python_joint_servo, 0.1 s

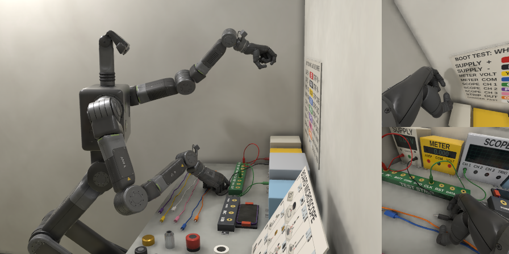R joints 16 23 -39 113 4 -69 76, 450 -65 749, 13 46 -88, 95 -32 -3, 26, tips 16 18 106, 16 75 107, 6 43 74, -10 40 64, -22 39 59. L joints 102 -2 -34 44 20 -80 44, 724 54 1259, 38 -21 -90, -91 -26 -33, 8, tips 18 -30 106, 18 -64 108, 6 -43 74, -10 -40 66, -22 -39 59. Torso joints 264. Base. Camera 267 -1493 1339, 6 98 -21, 100 -7 -5
right.servo_j([0.285, 0.406, -0.686, 1.979, 0.076, -1.200, 1.321])
right.gripper.move(0.026)
right.move_thumb(0.016, 0.018, 0.106)
right.move_index(0.016, 0.075, 0.107)
right.move_middle(0.006, 0.043, 0.074)
right.move_ring(-0.010, 0.040, 0.064)
right.move_little(-0.022, 0.039, 0.059)
left.servo_j([1.774, -0.036, -0.591, 0.776, 0.353, -1.397, 0.768])
left.gripper.move(0.008)
left.move_thumb(0.018, -0.030, 0.106)
left.move_index(0.018, -0.064, 0.108)
left.move_middle(0.006, -0.043, 0.074)
left.move_ring(-0.010, -0.040, 0.066)
left.move_little(-0.022, -0.039, 0.059)
torso.move(0.264)
base.move(0.000, 0.000, 0.000)

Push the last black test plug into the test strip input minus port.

right.servo_j([0.277, 0.408, -0.687, 1.988, 0.075, -1.204, 1.323])
right.gripper.move(0.030)
right.move_thumb(0.015, 0.015, 0.106)
right.move_index(0.016, 0.078, 0.107)
right.move_middle(0.006, 0.043, 0.075)
right.move_ring(-0.010, 0.040, 0.066)
left.servo_j([1.774, -0.036, -0.591, 0.777, 0.353, -1.397, 0.768])
left.gripper.move(0.009)
left.move_middle(0.007, -0.043, 0.075)
left.move_ring(-0.010, -0.041, 0.065)
left.move_little(-0.021, -0.039, 0.059)
